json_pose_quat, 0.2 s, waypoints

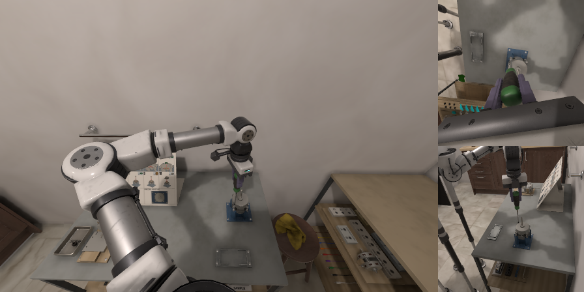R 609 -176 269, -1 0 -100, 99 11 -1, 29. Base. Camera 256 -20 708, 79 -19 -58, -23 -97 0
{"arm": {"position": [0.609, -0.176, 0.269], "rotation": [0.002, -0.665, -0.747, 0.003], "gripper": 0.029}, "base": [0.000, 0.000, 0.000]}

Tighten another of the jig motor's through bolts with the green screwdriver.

{"arm": {"position": [0.609, -0.175, 0.269], "rotation": [0.002, -0.442, -0.897, 0.003], "gripper": 0.000}}
